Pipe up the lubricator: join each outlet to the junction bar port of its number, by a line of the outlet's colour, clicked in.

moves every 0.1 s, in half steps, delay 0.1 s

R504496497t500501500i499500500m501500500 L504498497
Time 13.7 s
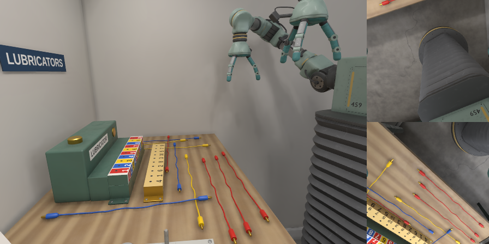C513 R567505485500600500528500404142t500418647i571541647m429541647e620450532 L592490404500600500472500596142t500582647i571459647m429459647e626450345

R504492497t500509500i492496500m508496500
R504484497t500512500i490494500m510494500
R504482499t500511500i491494500m509494500
Rt500508499i491495499m509495499
Rt500506500i491495500m509495500
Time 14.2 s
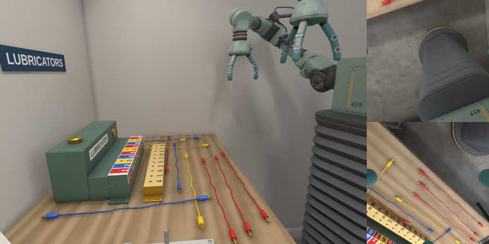C513 R567504485500600500528500404122t500431647i560534647m440534647e621449532 L592490404500600500472500596142t500582647i571459647m429459647e626450345

Rt500505500i491495500m509495500
Rt500506500i490494500m510494500
Rt500507500i490494500m510494500
Rt500508500i490494500m510494500
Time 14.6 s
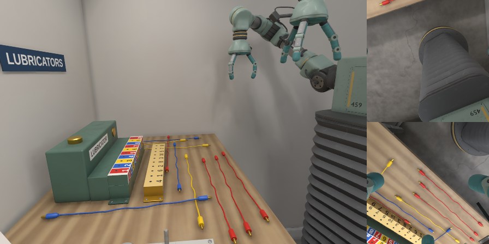C513 R567503485500600500528500404099t500439647i548528647m452528647e621449532 L592490404500600500472500596142t500582647i571459647m429459647e626450345

R504496497t500508500i490494500m510494500 L504498499
R506494497t500508500i490494500m510494500
Rt500508500i490494500m510494500
Rt500508500i489494500m511494500
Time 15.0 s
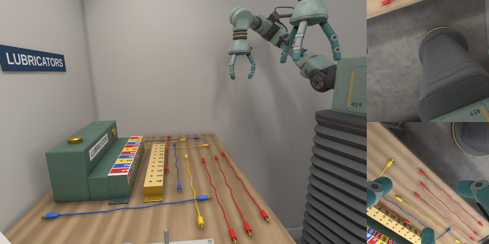C513 R567503485500600500528500404074t500449647i536521647m464521647e621449532 L592490404500600500472500596142t500582647i571459647m429459647e626450346

Rt500511500i489494500m511494500
Rt500512500i489494500m511494500
R504498497t500512500i491494500m509494500
Rt500512500i495497500m505497500
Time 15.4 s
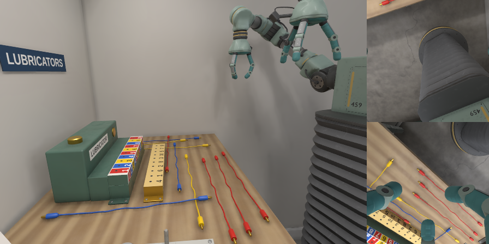C513 R568503485500600500528500404050t500460647i525515647m475515647e621449532 L592490405500600500472500596142t500582647i571459647m429459647e626450346

Rt500513500i497498500m503498500
R504490497t500502499i496498498m504498498e495494497 L504492497e498496502
R504476499t500511496i484491492m516491492e495480497 L504478497e498482502
R504458499t500503499i498499499m502499499e495462495 L504458497e498464502
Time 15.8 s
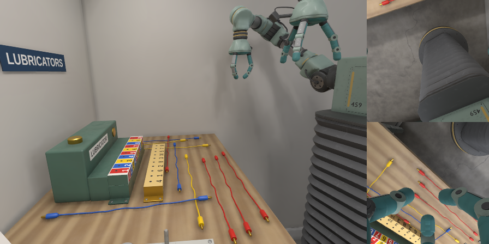C513 R568503485500600500528500404032t500473647i519511647m481511647e621449532 L592490405500600500472500596142t500582647i571459647m429459647e626450346

R504440499t500513496i488493494m512493494e497448494 L504442499e501448504
R504432497t500497502i508505504m492505504e497440492 L504432499e501440506
R504436497t500501500i500500501m500500501e495442493 L504436499e501442504
R504440497t500496503i509505504m491505504e495444495 L504440497e498444502
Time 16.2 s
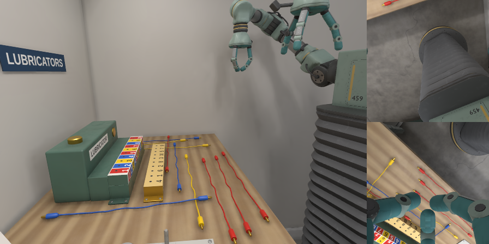C513 R568495485500600500528500404012t500482644i510506643m490506643e621441531 L592481405500600500472500596142t500582647i571459647m429459647e626442346

R502444500e493446495 L504444497e498448502
R502446500e493448497 L504448497e496450501
R502446500e493448497 L504446497e496450501
R504448497e493448497 L504448499e496450501
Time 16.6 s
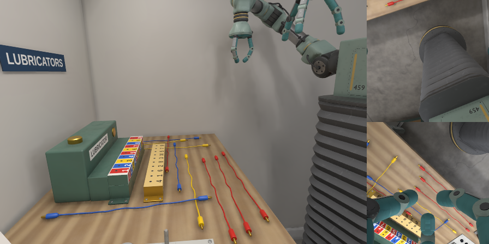C513 R568485485500600500528500404026t500478647i518510646m482510646e621432531 L592471404500600500472500596142t500582647i571459647m429459647e627433346

R504454497e492452499 L504456499e493456497
R504470497e490466501 L504472499e492470497
L504488497
hold
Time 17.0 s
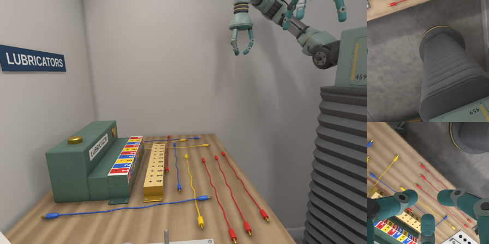C513 R568477485500600500528500404028t500478647i519511646m481511646e621423532 L593464405500600500472500596142t500582647i571459647m429459647e626424346

hold
hold
hold
hold
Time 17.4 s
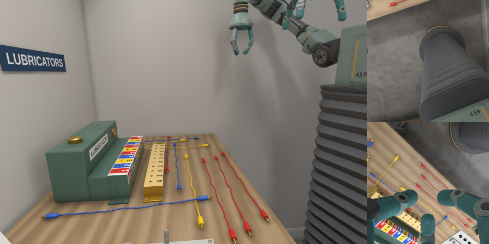C513 R567477485500600500528500404028t500478647i519511646m481511646e621423532 L592464404500600500472500596142t500582647i571459647m429459647e626424345

B503501501
B511502504
B522504507
B532506511
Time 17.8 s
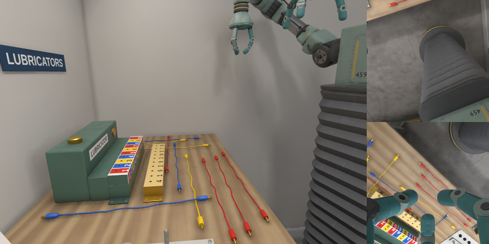C513 R566477484499600500529500404028t500478647i519511646m481511646e616423529 L592463403500600500471500596142t500582647i571459647m429459647e623424343

B541508514
B547509517
B551510518
B553510518
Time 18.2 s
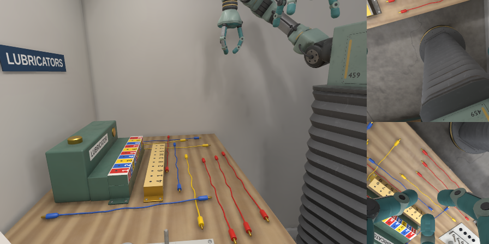C513 R551477473500600500532500405028t500478647i519511646m481511646e601423521 L578464393500600500468500595142t500582647i571459647m429459647e614425335

B552510518
B548510517
B542509515
B536507512
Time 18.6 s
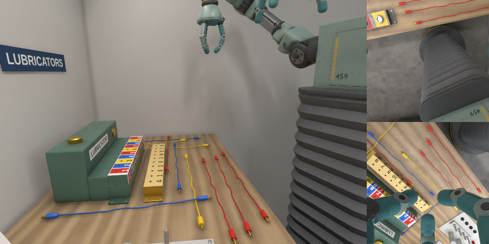C513 R529477456500600500537500407028t500478647i519511646m481511646e579423507 L561464378500600500463500593142t500582647i571459647m429459647e601424322

B527505509
B516503506
hold
hold
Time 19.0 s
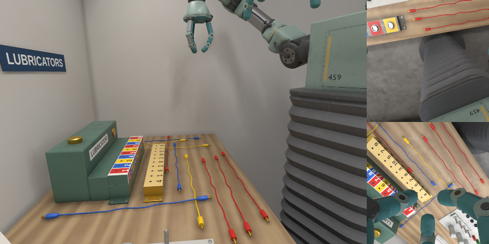C513 R518477446500600500539500408028t500478647i519511646m481511646e567423499 L552464368501600500461500592142t500582647i571459647m429459647e593424314

hold
hold
hold
R495500491
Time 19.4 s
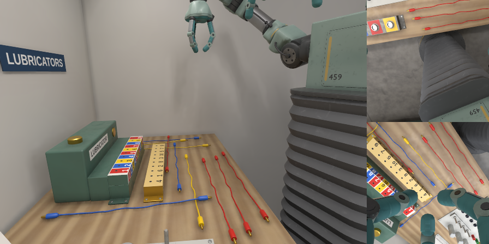C513 R520477447499600500539500408028t500478647i519511646m481511646e566423499 L554463370500600500461500592142t500582647i571459647m429459647e593424315

hold
hold
hold
hold
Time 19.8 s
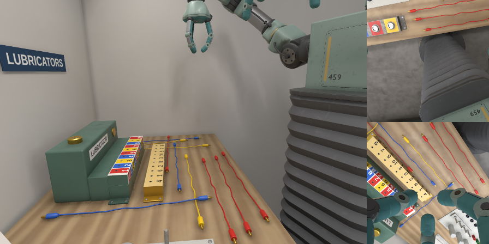C513 R518477446500600500540500408028t500478647i519511646m481511646e566423499 L552464368501600500461500592142t500582647i571459647m429459647e593424314

hold
hold
hold
hold
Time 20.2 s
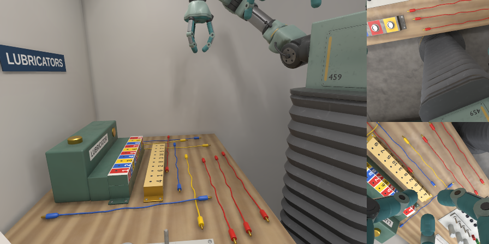C513 R519477446500600500539500408028t500478647i519511646m481511646e566423499 L553464369500600500461500592142t500582647i571459647m429459647e593424314

R504498499498496500500
R506498501494492501500
R509500505490488499500e506508513
R509500505484484500500e509508519
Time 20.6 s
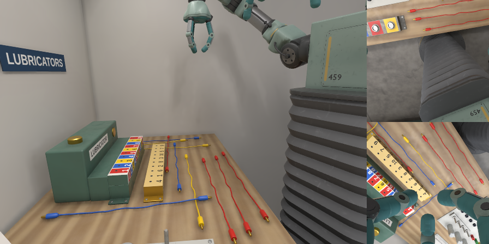C513 R519477446500600499541499409028t500478647i519511646m481511646e566424500 L553464369500600500461500592142t500582647i571459647m429459647e593424314

R509502505480478499500e513510522
R510502503474472502500e514518530
R510504501470468502500e515524536
R512502498464464505500e518530542
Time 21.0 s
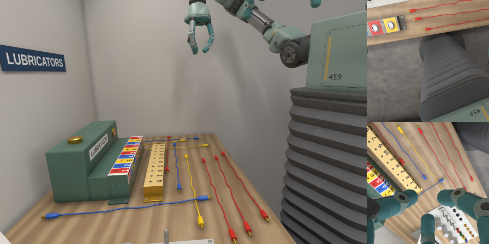C513 R520478447501599488551489415028t500478647i519511646m481511646e569425504 L553464369500600500461500592142t500582647i571459647m429459647e593424314

R511502494459460508500e521534546
R511500492453456513500e521542549
R510498486448454520500e522548551
R508494483445454524500e520556554
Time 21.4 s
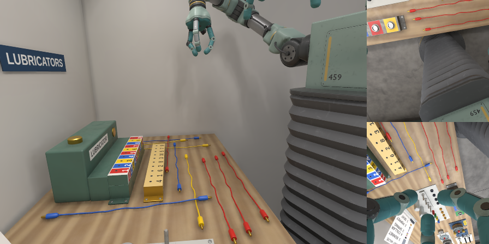C513 R521479446501594466570475433028t500478647i519511646m481511646e573431512 L553464369500600500461500592142t500582647i571459647m429459647e593424314

R507490477440456531500e518564552
R504484471434456536500e515572550
R499478468432460544500e513580549
R495470466429464551500e508584543
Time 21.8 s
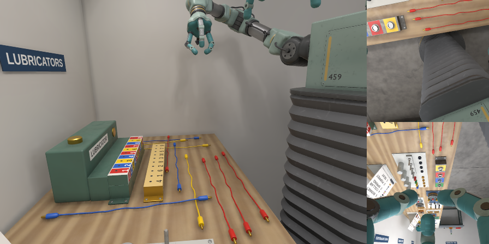C513 R521477441499574433591472468028t500478647i519511646m481511646e578445523 L553464369500600500461500592142t500582647i571459647m429459647e593424314

R489464465427470555500e501590538
R484458462426476559500e492596531
R478456461428484561500e483598523
R470454462428496563500e476606516
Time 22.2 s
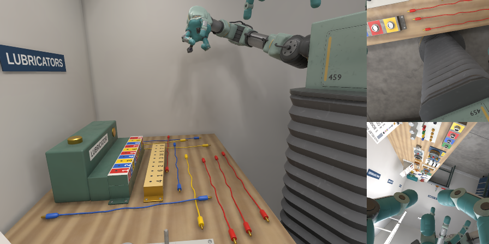C513 R519470434494539408600497492028t500478647i519511646m481511646e578460529 L553464369500600500461500592142t500582647i571459647m429459647e593424314

R462454461432506560500e469606507
R456458460435514556500
R447464455443522551500
R440478448452530543500e437598473
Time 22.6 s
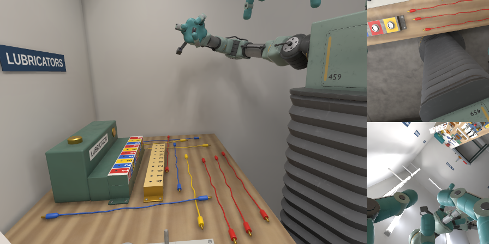C513 R512462429486502401596525487028t500478647i519511646m481511646e575473530 L553464369500600500461500592142t500582647i571459647m429459647e593424314

R437494438464536533500e432588461
R438512424477536525500e428578452
R446530409492534517500e423564440
R460548393508530513500e420552433
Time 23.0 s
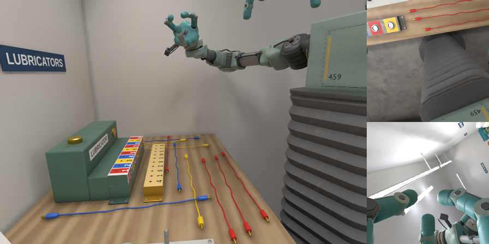C513 R500460420471475408584540463028t500478647i519511646m481511646e564488525 L553464369500600500461500592142t500582647i571459647m429459647e593424314

R477564380524524511500
R497580369538514511500e422526422
R519588366548506513500e423510416
R543596364559496516500e427498418
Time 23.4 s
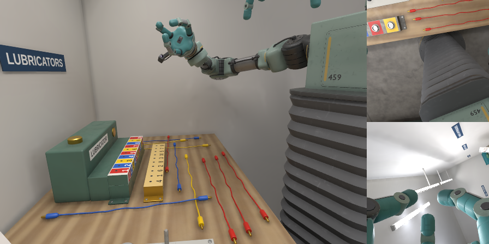C513 R494470401460481410575549456028t500478647i519511646m481511646e551496513 L553464369500600500461500592142t500582647i571459647m429459647e593424314

R564602371566486521500e431486413
R582606383570476524500e437480414
R595604399573468530500e442468418
R603602418573462532500e448462419
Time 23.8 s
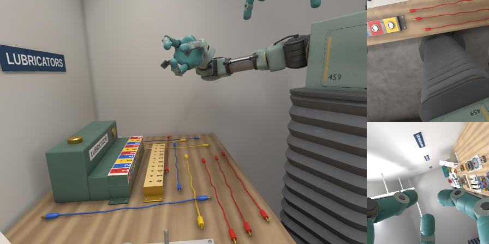C513 R503491376467515407570570486028t500478647i519511646m481511646e536494496 L553464369500600500461500592142t500582647i571459647m429459647e593424314

R606600438572456536500e454460418
R605594459570452534500
R600586476566450535500
R592578493561450534500
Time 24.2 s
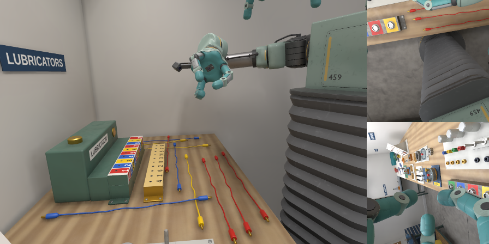C513 R521509365485548414553578534028t500478647i519511646m481511646e529487484 L553464369500600500461500592142t500582647i571459647m429459647e593424315

R582568506555450532500
R573560516551452529500
R562550521544456524500
R550542523539462521500
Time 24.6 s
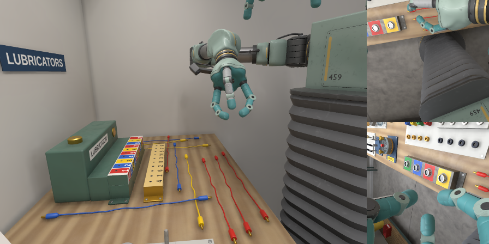C513 R534522367496572431524568570028t500478647i519511646m481511646e525480475 L553464369500600500461500592142t500582647i571459647m429459647e593424315

R540534525533466517500
R531526522526472514500
R523516517520478509500
R516510512513486506500
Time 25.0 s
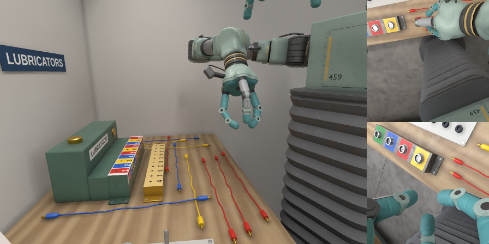C513 R541528371501584446503554584028t500478647i519511646m481511646e524476470 L553464369500600500461500592142t500582647i571459647m429459647e593424315

R511504506508492503500
hold
hold
hold
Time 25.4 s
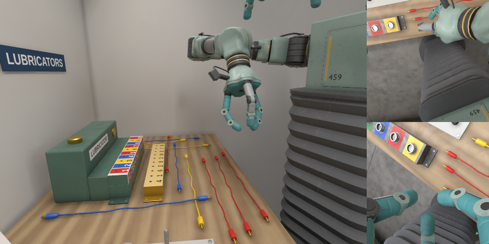C513 R542530372502587450498550587028t500478647i519511646m481511646e524475469 L553464369500600500461500592142t500582647i571459647m429459647e593424315

R502516500
R501538504498500500500
R501568508492500501500
R500590512486502500500 L504498499
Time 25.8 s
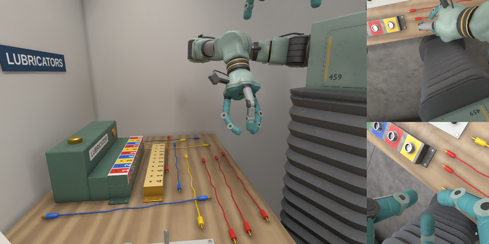C513 R542535373502586449498551586028t500478647i519511646m481511646e524479470 L553464369500600500461500592142t500582647i571459647m429459647e593424315

R498612516476502499500
R496626517467502499500
R498634516464500499500
R498632512464500499500
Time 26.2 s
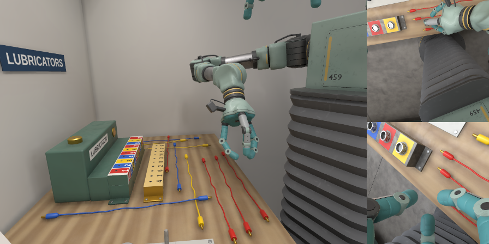C513 R541555375502577436499564577028t500478647i519511646m481511646e529501481 L553464369500600500461500592142t500582647i571459647m429459647e593424315

R501620506468500501500
R501604496474502502500
R504578483484502502500
R503556475492502501500
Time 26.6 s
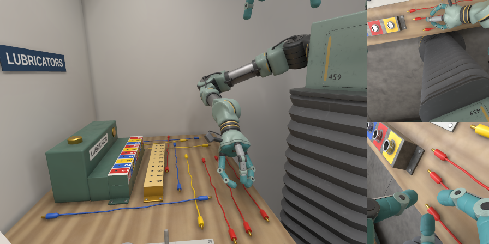C513 R541572375502566425499575566028t500478647i519511646m481511646e536515487 L553464369500600500461500592142t500582647i571459647m429459647e593424314

R503528477496500501500
hold
hold
hold
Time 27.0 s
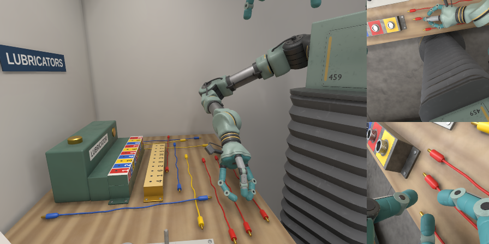C513 R540578372501564423498577564028t500478647i519511646m481511646e538521485 L553464369500600500461500592142t500582647i571459647m429459647e593424314

R504504483500502500500t500501500
R503510465t500507497i492496496m508496496
R504522447500504500500t500503500i498499500m502499500
R502532441t500508497i490494496m510494496
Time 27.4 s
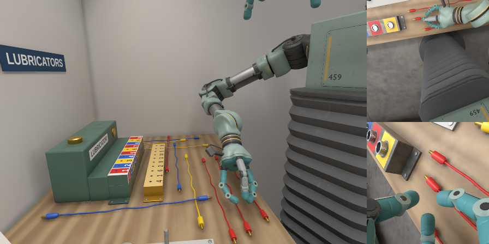C513 R540579369501564423499577564020t500482645i515509645m485509645e538523483 L553464369500600500461500592142t500582647i571459647m429459647e593424315

R503540449500504500500t500498501i502501502m498501502
R502542461
R505536479
R505528489
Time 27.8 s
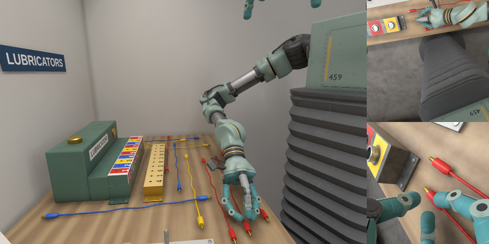C513 R540587360500564423500577564021t500481646i516509646m484509646e538530473 L553464369500600500461500592142t500582647i571459647m429459647e593424315

hold
R504506497e492494489
Re491490491
R502500498502500500500
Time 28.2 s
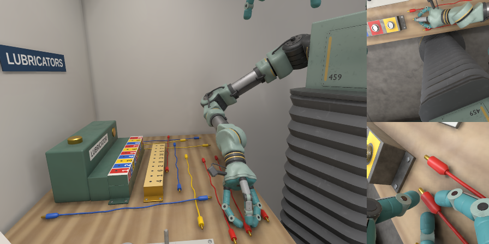C513 R540589360499564423500577564022t500480646i516508646m484509646e539531473 L553464369500600500461500592142t500582647i571459647m429459647e593424315

Ri501502500
Ri501502501m499502501
Rt500502500i491496500m509496500
Ri484492493m517491492
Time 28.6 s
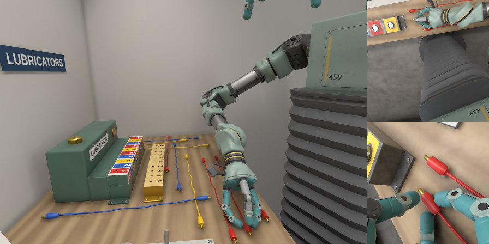C513 R540589360500564423501577564021t500480646i516508646m484508646e538530472 L553464369500600500461500592142t500582647i571459647m429459647e593424315

Rm515492492
Ri488496493m513495493
Ri488500495m512500495
hold
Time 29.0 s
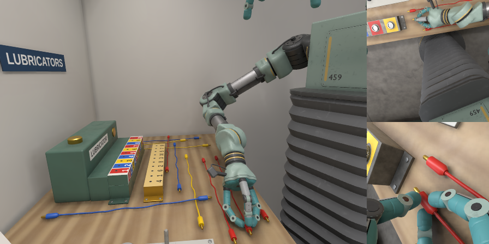C513 R540589360500564424501576564012t500482646i512502645m488502645e538530472 L553464369500600500461500592142t500582647i571459647m429459647e593424315

hold
Ri489500495
Ri489499495
hold
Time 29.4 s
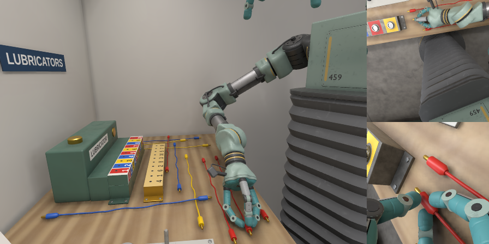C513 R540589360500564424501576564013t500482646i512503645m488504646e538530472 L553464369500600500461500592142t500582647i571459647m429459647e593424315

hold
Ri481493488m518493488
hold
hold
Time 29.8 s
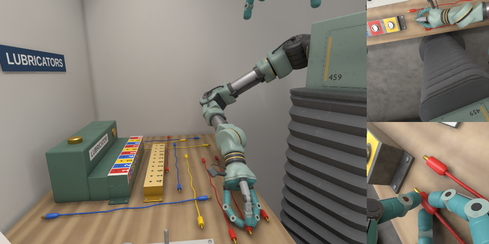C513 R540589360500564424501576564012t500482646i512501644m488502645e538530472 L553464369500600500461500592142t500582647i571459647m429459647e593424315

Ri482498491m518497491
Rt500502500
hold
Rt500503500m518497490
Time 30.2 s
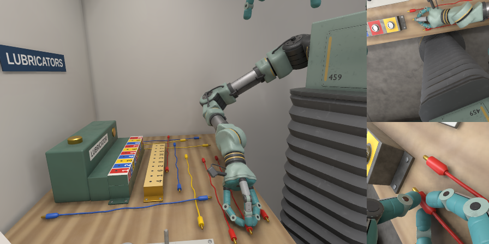C513 R540589360500564424501576564012t500482647i511500644m488501644e538530472 L553464369500600500461500592142t500582647i571459647m429459647e593424315

hold
hold
hold
R504490499
R504480499
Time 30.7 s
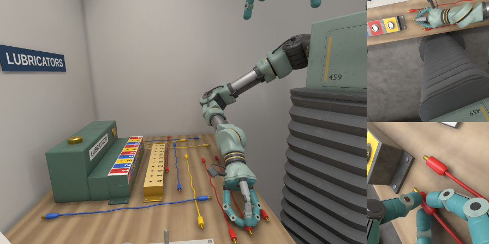C513 R540589360500564424501576564011t500483647i511500644m488501644e538530472 L553464369500600500461500592142t500582647i571459647m429459647e593424315

R502464500
R502454500
R504446499
R504446499e488476504
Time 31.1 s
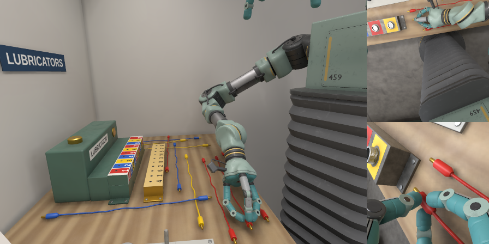C513 R540584360499564424501576564011t500483647i511500644m488501644e536526473 L553464369500600500461500592142t500582647i571459647m429459647e593424315

R504460499
hold
hold
hold
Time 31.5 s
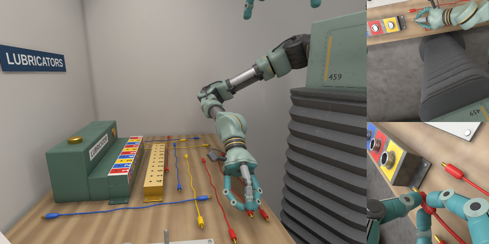C513 R540578360499564424501576564011t500483647i511500644m488501644e535525473 L553464369500600500461500592142t500582647i571459647m429459647e593424315

R494480513
R484464529502502500500
R477454540512514498500
R476458542524528499500
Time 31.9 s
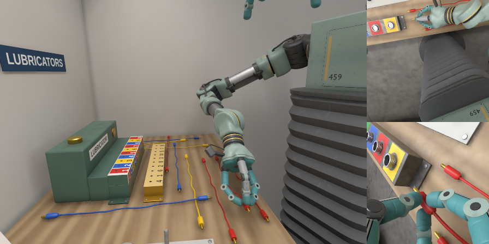C513 R538575363499565424501576565011t500483647i511500644m488501644e535522475 L553464369500600500461500592142t500582647i571459647m429459647e593424315

R477462540534540497500
R474466542538546495500
R476472542539550492500
R474476542539552488500
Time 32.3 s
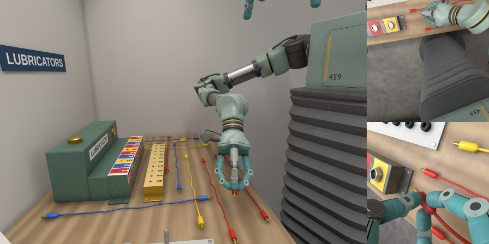C513 R533569371486578439519563575011t500483647i512500644m488501644e532516476 L553464369500600500461500592142t500582647i571459647m429459647e593424315

R474482542536552487500
R474484542534554485500
R474488544532554483500
R474488542530556482500
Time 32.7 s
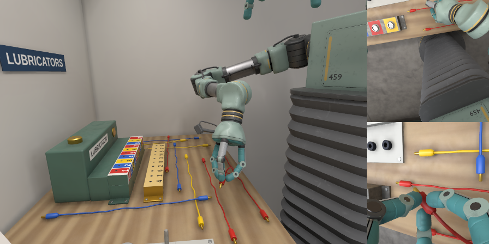C513 R529567379478590462547544576011t500483647i512500644m488501644e528509470 L553464369500600500461500592142t500582647i571459647m429459647e593424315

R474488542525558480500
R473490540523558478500
R473492540519560479500
R474494542515560480500
